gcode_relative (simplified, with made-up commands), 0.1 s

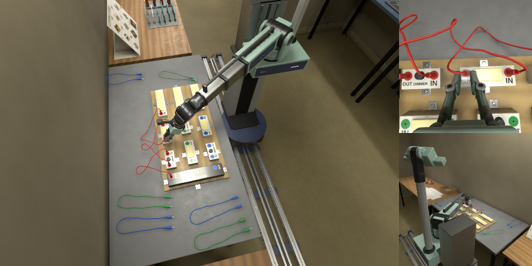R 417 -704 73, 0 -52 -86, -100 1 0, 20. Base. Camera 1033 -663 1096, -50 12 -86, 22 98 0

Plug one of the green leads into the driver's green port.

G91 G1 X12.5 Y12.1 Z7.8 A3.2 B-0.2 C0.0 S19.9
